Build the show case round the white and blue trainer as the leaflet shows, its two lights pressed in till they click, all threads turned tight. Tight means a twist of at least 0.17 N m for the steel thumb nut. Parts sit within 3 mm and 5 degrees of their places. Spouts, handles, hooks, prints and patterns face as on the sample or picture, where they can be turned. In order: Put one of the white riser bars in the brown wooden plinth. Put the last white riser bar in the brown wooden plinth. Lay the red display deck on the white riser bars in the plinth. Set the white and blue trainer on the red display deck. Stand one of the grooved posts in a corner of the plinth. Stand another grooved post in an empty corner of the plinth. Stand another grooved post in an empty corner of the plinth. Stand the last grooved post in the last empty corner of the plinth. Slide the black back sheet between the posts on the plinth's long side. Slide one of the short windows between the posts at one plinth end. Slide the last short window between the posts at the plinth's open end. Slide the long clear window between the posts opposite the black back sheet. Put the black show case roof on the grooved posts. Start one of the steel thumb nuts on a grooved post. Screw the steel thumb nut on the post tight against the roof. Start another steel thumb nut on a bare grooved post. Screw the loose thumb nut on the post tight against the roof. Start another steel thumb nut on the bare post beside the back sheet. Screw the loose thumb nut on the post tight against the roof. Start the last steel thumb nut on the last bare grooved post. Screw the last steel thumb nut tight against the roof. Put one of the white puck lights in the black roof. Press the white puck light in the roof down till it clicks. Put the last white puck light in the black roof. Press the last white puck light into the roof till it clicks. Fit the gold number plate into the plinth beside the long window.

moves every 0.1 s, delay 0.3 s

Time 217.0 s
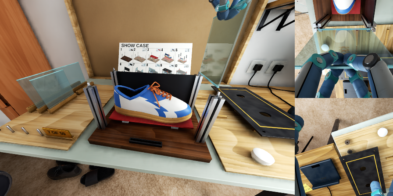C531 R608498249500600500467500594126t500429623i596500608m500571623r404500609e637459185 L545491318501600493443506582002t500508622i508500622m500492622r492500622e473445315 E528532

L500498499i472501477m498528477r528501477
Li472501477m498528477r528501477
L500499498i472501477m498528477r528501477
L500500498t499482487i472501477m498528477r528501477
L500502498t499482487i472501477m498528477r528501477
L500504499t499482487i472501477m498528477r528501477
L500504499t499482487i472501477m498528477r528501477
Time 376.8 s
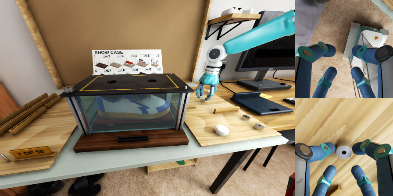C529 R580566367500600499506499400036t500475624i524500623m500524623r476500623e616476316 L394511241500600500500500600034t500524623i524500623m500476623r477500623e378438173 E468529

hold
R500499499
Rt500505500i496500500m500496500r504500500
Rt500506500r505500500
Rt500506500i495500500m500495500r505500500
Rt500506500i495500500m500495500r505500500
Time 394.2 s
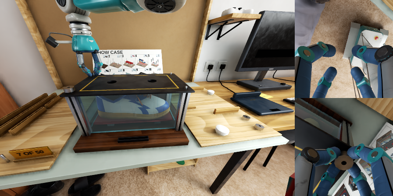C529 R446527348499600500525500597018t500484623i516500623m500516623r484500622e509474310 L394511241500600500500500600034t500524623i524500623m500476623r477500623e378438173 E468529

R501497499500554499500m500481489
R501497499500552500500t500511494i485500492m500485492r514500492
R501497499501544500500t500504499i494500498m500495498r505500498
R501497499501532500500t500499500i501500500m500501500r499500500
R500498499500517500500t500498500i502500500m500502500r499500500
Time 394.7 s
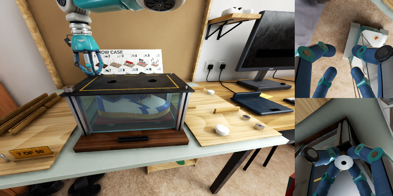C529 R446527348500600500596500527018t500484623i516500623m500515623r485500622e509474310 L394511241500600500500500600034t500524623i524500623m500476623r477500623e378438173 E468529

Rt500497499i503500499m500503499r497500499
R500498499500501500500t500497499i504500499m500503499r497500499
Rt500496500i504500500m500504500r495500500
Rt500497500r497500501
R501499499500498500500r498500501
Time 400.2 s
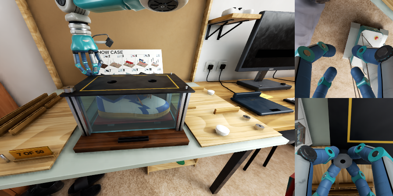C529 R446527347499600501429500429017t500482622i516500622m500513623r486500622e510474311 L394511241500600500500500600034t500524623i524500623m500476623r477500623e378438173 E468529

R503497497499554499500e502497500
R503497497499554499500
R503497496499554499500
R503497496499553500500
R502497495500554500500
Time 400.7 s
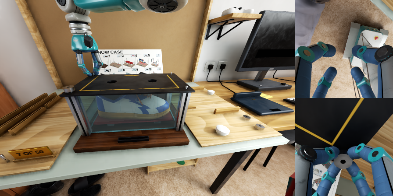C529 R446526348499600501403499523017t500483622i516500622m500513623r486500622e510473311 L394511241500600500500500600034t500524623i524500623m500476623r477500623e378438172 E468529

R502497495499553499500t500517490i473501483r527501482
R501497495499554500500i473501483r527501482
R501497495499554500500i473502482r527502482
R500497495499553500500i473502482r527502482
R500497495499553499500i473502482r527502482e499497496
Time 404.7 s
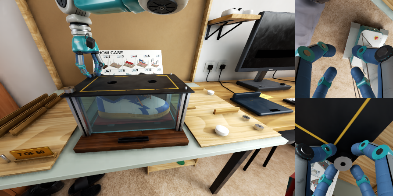C529 R447528347499600501400499498032t500478623i523500623m500523623r478500623e510475311 L394512241500600500500500600034t500524623i524500623m500476623r477500623e378438173 E468529

R500498499500446500500t500504500i495500500m500497501r504500500e502496500
R501499500500446500500t500505500i494500500m500496501r505500500
R501498500500447500500t500505500i494500500m500495500r505500500
R500498498500456501500t500505500i494500500m500494500r506500500
R500499498500471501500t500501500i494500500m500494500r501500500
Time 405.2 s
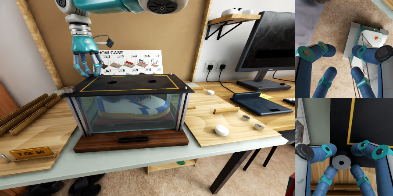C529 R447528347499600501451500413031t500478623i522500624m500522623r479500623e510474311 L394512241500600500500500600034t500524623i524500623m500476623r477500623e378438173 E468529

R500499499500494500500t500500499i498500499m500494499
R500499498500517499500i499500499m500496499
R500499499500535500500t500511496i487500494m500489495r514500494
R500499499500547500500t500519491i476500486m500480488r524500487
R501498499500551500500t500521489i473500483m500476484r527500484
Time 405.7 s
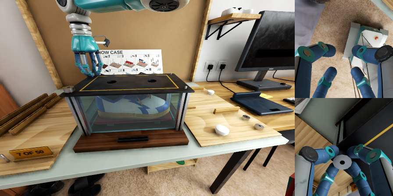C529 R447527347499600501511501401021t500481624i516500624m500515624r481500624e510474312 L394511241500600500500500600034t500524623i524500623m500476623r477500623e378438173 E468529

R501498499500551500500
R501498499500552500500t500521488i472500481m500474483r528500482
R501498499500552500500i471500480m500474481r529500481e500497500
R502498499500552500500
R502498499500552500500
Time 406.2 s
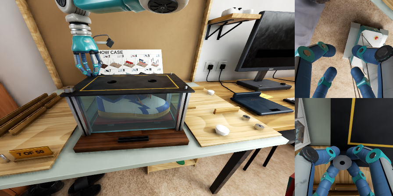C529 R446527347499600501434500425017t500483623i514500623m500514623r484500623e510474311 L394511241500600500500500600034t500524623i524500623m500476623r477500623e378438173 E468529

R502498499499551500500
R502498499499552500500
R502498498500552499500
R503498498500551499500
R503498498499551500500
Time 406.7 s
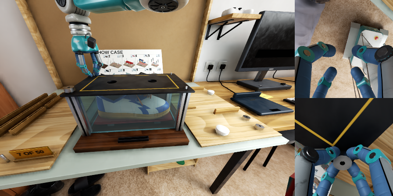C529 R446527347499600501400499503017t500484623i514500623m500514623r484500623e510474311 L394511241500600500500500600034t500524623i524500623m500476623r477500623e378438173 E468529

R503498498499551500500
R502497497500552499500e502498500
R502497497500552499500
R502498497500552500500
R502498496500552500500
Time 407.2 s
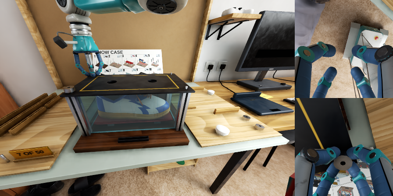C529 R446527348499600500455499589017t500484623i514500623m500514623r484500623e510475311 L394512241500600500500500600034t500524623i524500623m500476623r477500623e378438173 E468529

R502497496499551500500
R501497496499550500500
R501498496500541500500
R501497496500530500500
R501497496499516500500
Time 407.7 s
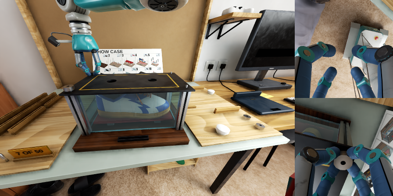C529 R447527348499600501549500587017t500484623i515500623m500514623r484500623e510474311 L394511241500600500500500600034t500524623i524500623m500476623r477500623e378438172 E468529

hold
hold
Rt500516492i476500486m500479488r522500488
Rt500506498i491500497m500492497r508500497
Rt500499500i501500500m500501500r499500500
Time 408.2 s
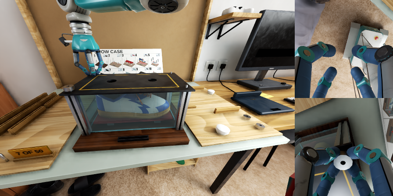C529 R447527348499600500583501556017t500484623i515500623m500514623r484500623e511474312 L394511241500600500500500600034t500524623i524500623m500476623r477500623e378438172 E468529

Rt500498500i502500500m500502500r498500500
Rt500497499i502500499m500503499r497500499
R500499498t500496499i502500499m500503499r496500500
Rt500498500
hold
Ri500500499r499500500
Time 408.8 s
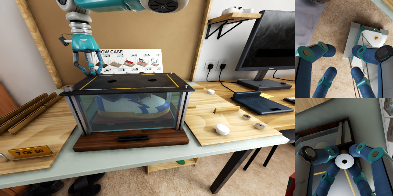C529 R447526347499600500583501556023t500481624i519500625m500518623r483500623e510474312 L394511241500600500500500600034t500524623i524500623m500476623r477500623e378438173 E468529

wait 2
R501492499t500497500i504500500m500503500r497500500
R501485499m500504500
R501483500i503500500
R501486499
R500491499
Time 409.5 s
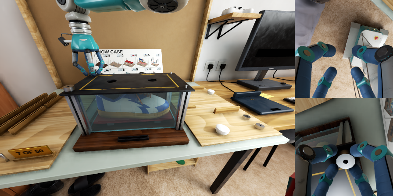C529 R447526347499600500583501556029t500478624i521500623m500520623r479500623e510474312 L394511241500600500500500600034t500524623i524500623m500476623r477500623e378438173 E468529

hold
hold
hold
R501496499e499497498 L501496500e497501500
R501490499e498494496 L501489500e493506499
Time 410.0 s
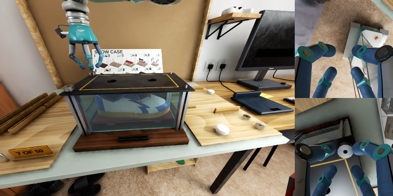C529 R446520347499600500583501556034t500476624i524500623m500524623r477500623e510471311 L394511241500600500500500600034t500524623i524500623m500476623r477500623e378438173 E468529

R501482499e496490495 L501482499e491507497
R501477498e495487493 L500477498e492505497
R502476499500501499500e495483493 L500476499e493501498
R501480499e495484493 L501479499e494502500
R501487498e496489494 L501485499e494506501
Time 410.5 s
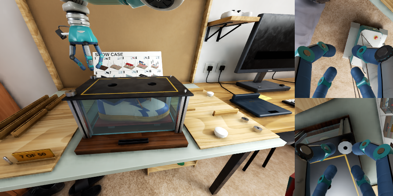C529 R446520347499600500583501556034t500476624i524500623m500524623r477500623e509473310 L394511241500600500500500600034t500524623i524500623m500476623r477500623e375444172 E468529

Re497498497 Le495510501
hold
R501500500
R500497500
hold
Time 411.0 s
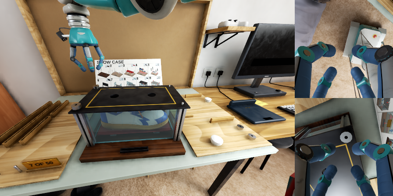C529 R446522347499600500583501555034t500476624i524500623m500524623r477500623e507476307 L393512241499600500500500600034t500524623i524500623m500476623r477500623e372457172 E468529

R502498499500499500500t500499500i501500500m500501501r499500500
R511499499500496500500
R521499499500493501500m500501500r499500500 L501499500
R533500498500491501500
R540500497500488500500e543532525
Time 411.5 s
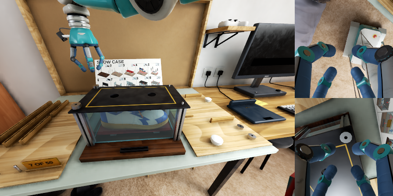C529 R447522347499600501583500556035t500476624i524500623m500524623r477500623e507477308 L393512241499600500500500600034t500524623i524500623m500476623r477500623e372457172 E468529

R545500496500485500500e550521527
R550500495500483501500e557513527
R553501495500481501500e561505524
R553501495500480500500e562496520
R553501494500479500500e563488516
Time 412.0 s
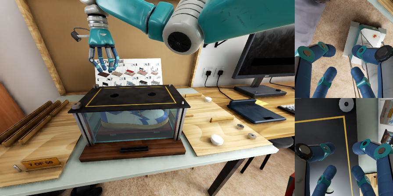C529 R465523346499600501570500571036t500475624i525500623m500525623r476500623e529494321 L394512241499600500500500600034t500524623i524500623m500476623r477500623e372457172 E468529

R553501494500479500500e563481511
R553501495500479500500e561475506
R554502495500478500500e562479499
R554502494500478500500e556486493
R555502495500478500500
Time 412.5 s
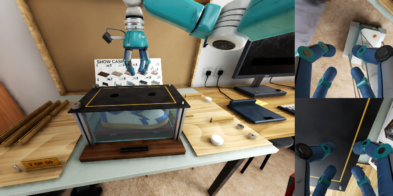C529 R495525343499600501539500592036t500475624i525500623m500525623r476500623e564491331 L394512241499600500500500600034t500524623i524500623m500476623r477500623e372457172 E468529

R554502495500478500500
R554502495500478500500
R554502495500478500500
R554503495500478499500
R554503494500478499500
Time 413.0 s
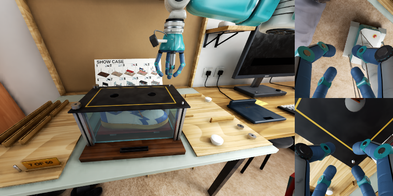C529 R525527340499600500497500600036t500475624i525500623m500525623r476500623e596482327 L394512241499600500500500600034t500524623i524500623m500476623r477500623e372457172 E468529

R554503494500478499500
R554502495500478499500
R555502495500478500500
R555503494500479500500
R554503494500479499500
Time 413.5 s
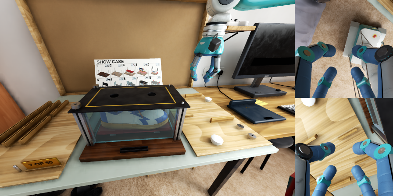C529 R555530337499600500457500590036t500475624i525500623m500525623r476500623e622468310 L394512241499600500500500600034t500524623i524500623m500476623r477500623e372457172 E468529

R553505495500480499500
R553510495500481499500
R549519495500483500500
R542528496500485500500
R533535496499488499500
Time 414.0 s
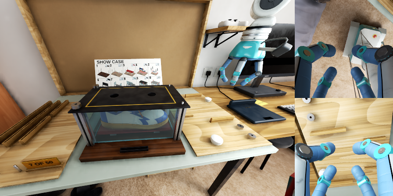C529 R584532334499600500426500567036t500475624i525500623m500525623r476500623e626440290 L394512241499600500500500600034t500524623i524500623m500476623r477500623e372457172 E468529

R524539497499492500500
R516541498500495500500
R510541499501497499500
R505542499
R502543499500499500500
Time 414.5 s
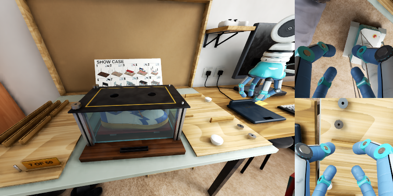C529 R605548332499600499412500547036t500475624i525500623m500525623r476500623e627441290 L394512241499600500500500600034t500524623i524500623m500476623r477500623e372457172 E468529

R501538500
R500529500
R500516499
R500506499
hold
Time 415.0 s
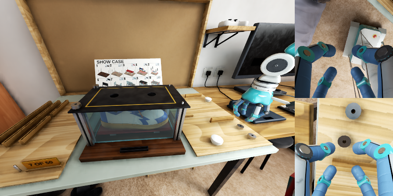C529 R608572331499600499410500544036t500475624i525500623m500525623r476500623e630459297 L394512241499600500500500600034t500524623i524500623m500476623r477500623e372457172 E468529

hold
hold
R500506498500501500500
R500514497500502500500
R500516498
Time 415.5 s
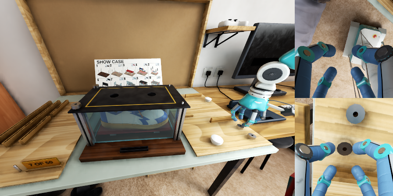C529 R608576331500600499410500544036t500475624i525500623m500525623r476500623e631463298 L394512241499600500500500600034t500524623i524500623m500476623r477500623e372457172 E468529

R500513499500501500500
R501507499
hold
hold
Rt500505500i496500500m500496500r504500500
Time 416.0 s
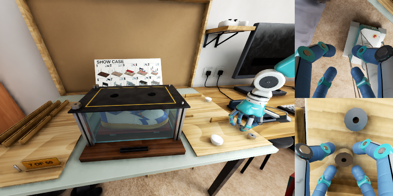C529 R608583331500600499411500546036t500475624i525500623m500525623r476500623e631469299 L394512241499600500500500600034t500524623i524500623m500476623r477500623e372457172 E468529

Rt500506500i495500500r505500500
Rt500506500i495500500m500495500r505500500
Rt500506500i495500500m500495500r505500500
Rt500506500i495500500m500495500r505500500
Rt500506500i495500500m500495500r505500500
Rt500501499i494500500m500499500r506500500
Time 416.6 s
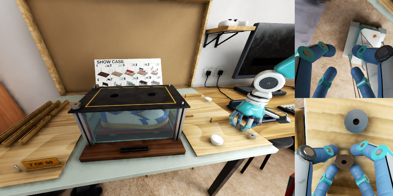C529 R608584331500600499411500546027t500481624i521500623m500521623r480500623e631470299 L394512241499600500500500600034t500524623i524500623m500476623r477500623e372457172 E468529

Rt500506497i493500497m500492497r508500497
Rt500514492i482500490m500481490r518500490
Rt500520488i473500482m500472483r527500482
Rt500521487i472500481m500472481r528500480
Rt500520488r527500481
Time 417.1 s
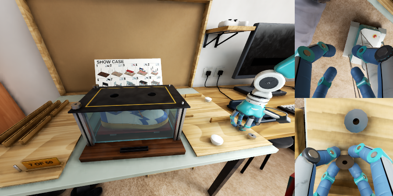C529 R608583331500600499411500546021t500484624i517500624m500519624r483500624e631470299 L394512241499600500500500600034t500524623i524500623m500476623r477500623e372457172 E468529

Ri473500482m500473482
Rr526500482
hold
R500497500500499500500
R500488500500493500500
R500477500500485500500
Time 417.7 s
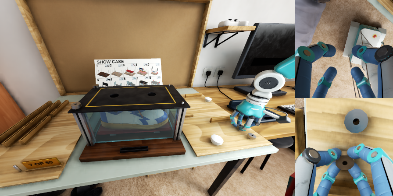C529 R608584331500600499411500546017t500486623i516500623m500517623r485500623e631470299 L394512241499600500500500600034t500524623i524500623m500476623r477500623e372457172 E468529

R500467499500476500500
R500459499500470500500
R500456500500467500500
R499456500500467501500
R496456501500466501500
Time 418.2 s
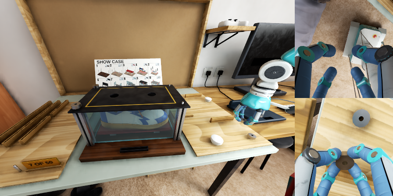C529 R608572330500600499402500520017t500486623i516500623m500517623r485500623e631462297 L394512241499600500500500600034t500524623i524500623m500476623r477500623e372457172 E468529

R493457502500466500500
R487459503500466500500
R482461505500466500500
R474465507500467500500 L500499499500500499500
R466469509500467500500
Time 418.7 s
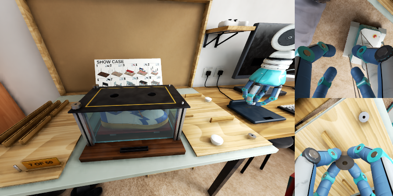C529 R606549331500600500409500458017t500486623i516500623m500517623r485500623e627442290 L394512241499600500500500600034t500524623i524500623m500476623r477500623e372457172 E468529

R459476512500467500500 L500499500500500500500
R454483513500467500500
R451490514500467500500
R450495515500467500500
R450498514500467500500
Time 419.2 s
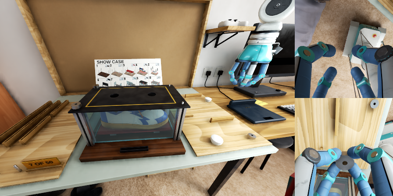C529 R590534336500600500447500415017t500486623i516500623m500517623r485500623e627440289 L393512241500600500500500600034t500524623i524500623m500476623r477500623e372457172 E468529

R450499514500467500500e482549538
R449499514500467501500
R449498513500467500500
R450499512500467500500
R451500512500467500500
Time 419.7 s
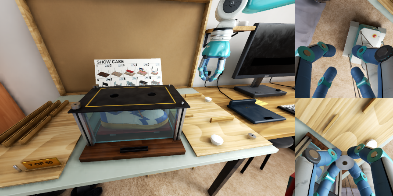C529 R560532344500600499516499401017t500486623i516500623m500517623r485500623e623465307 L393512241500600500500500600034t500524623i524500623m500476623r477500623e372457172 E468529

R453501512500467500500
R457502511500468501500
R472508507500474501500
R488513503501481500500 L501498499
R498510500501490500500
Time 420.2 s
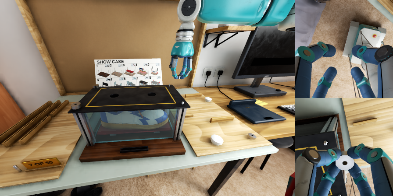C529 R533532352500600499571499430017t500486623i516500623m500517623r485500623e602482324 L393512241500600500500500600034t500524623i524500623m500476623r477500623e372457172 E468529

hold
hold
hold
R500501499
R499504498t500519489i473500481
R499505498
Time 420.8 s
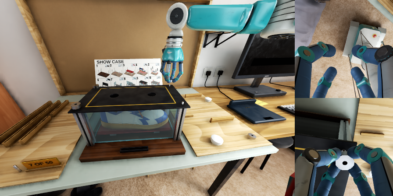C529 R527537353500600499586500449017t500486623i516500623m500517623r485500623e594486327 L394512241500600500500500600034t500524623i524500623m500476623r477500623e372457172 E468529

R500504499
R500503499
R500503499
R500503499
R501502499
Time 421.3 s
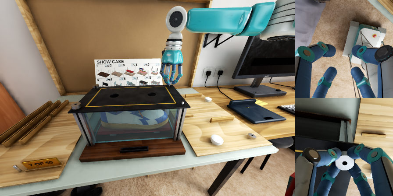C529 R527539353500600499586500449017t500486623i515500623m500517623r485500623e594487327 L394512241500600500500500600034t500524623i524500623m500476623r477500623e372457172 E468529

R500500499
hold
hold
R500500499499512500500
R500500499499525500500
R500500499500538500500
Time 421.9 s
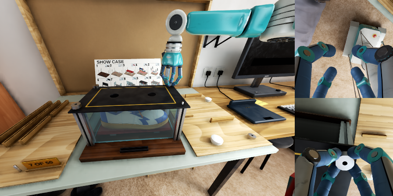C529 R527541353500600500586500449017t500486623i516500623m500517623r485500623e594488327 L394512241500600500500500600034t500524623i524500623m500476623r477500623e372457172 E468529

R500500499500549500500
R500500499500554500500
R500500499500553500500
R501500499500540500500
R501500499500529500500
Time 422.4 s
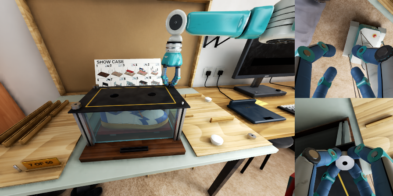C529 R527541353500600499547499412017t500486623i516500623m500517622r485500623e594489327 L394512241500600500500500600034t500524623i524500623m500476623r477500623e372457172 E468529

R501500499499535500500
R501500499499548500500
R501500499500554499500
R501500499500555499500e499502500
R500500499500555500500
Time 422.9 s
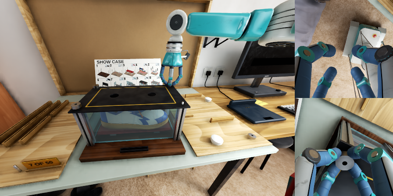C529 R527541353499600499472499404017t500486623i516500622m500517622r485500623e594491326 L394512241500600500500500600034t500524623i524500623m500476623r477500623e372457172 E468529

R500500499500552500500
R501500499499540500500
R501500499499529500500
R501500498500536500500
R501500498500548500500
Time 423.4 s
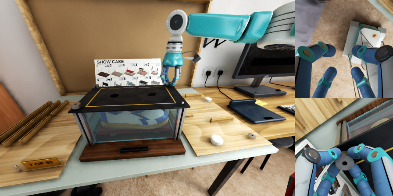C529 R527541353500600500404500472017t500486623i516500622m500517622r485500623e594493326 L394512241500600500500500600034t500524623i524500623m500476623r477500623e372457172 E468529

R501500499500553500500
R501500499500554499500
R501500499499556499500
R501500499499553500500
R501500499500540500500
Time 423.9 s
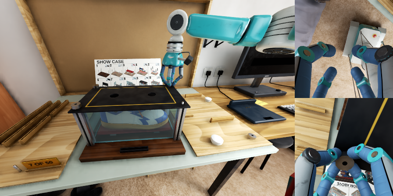C529 R528541353499600499412500547017t500486623i515500622m500517622r485500623e594495325 L394512241500600500500500600034t500524623i524500623m500476623r477500623e372457172 E468529

R501500498500529500500e500501500
R501500498500535500500
R501500498500548499500
R501500499500553499500e500499500
R501500499500554500500
